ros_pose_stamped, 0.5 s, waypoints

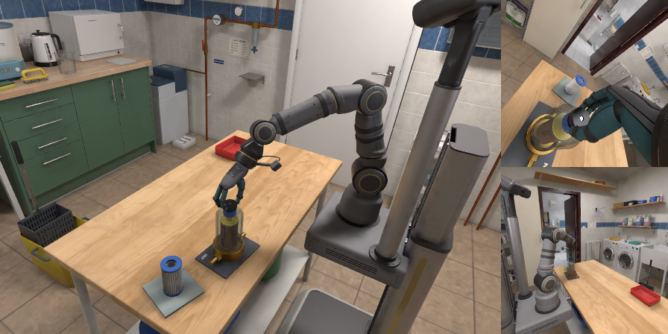R 353 357 1011, 0 -1 -100, 38 92 -1, 32, tips 13 18 104, 18 63 105, 3 63 105. Base. Camera -34 975 1558, 41 -76 -50, -86 -50 6
pose: {position: {x: 0.3531, y: 0.3568, z: 1.0114}, orientation: {x: 0.196, y: 0.981, z: -0.005, w: 0.001}}
gripper: {position: 0.0317}
thumb: {thumb_x: 0.0130, thumb_y: 0.0184, thumb_z: 0.1044}
index: {index_x: 0.0181, index_y: 0.0625, index_z: 0.1054}
middle: {middle_x: 0.0031, middle_y: 0.0627, middle_z: 0.1050}
base: {forward: 0.0000, left: 0.0000, turn_left: 0.000}

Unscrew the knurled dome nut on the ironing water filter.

pose: {position: {x: 0.3540, y: 0.3574, z: 1.0120}, orientation: {x: -0.357, y: 0.934, z: -0.001, w: 0.000}}
gripper: {position: 0.0170}
thumb: {thumb_x: 0.0128, thumb_y: 0.0304, thumb_z: 0.1020}
index: {index_x: 0.0177, index_y: 0.0536, index_z: 0.1040}
middle: {middle_x: 0.0035, middle_y: 0.0582, middle_z: 0.1038}
base: {forward: 0.0000, left: -0.0001, turn_left: 0.000}
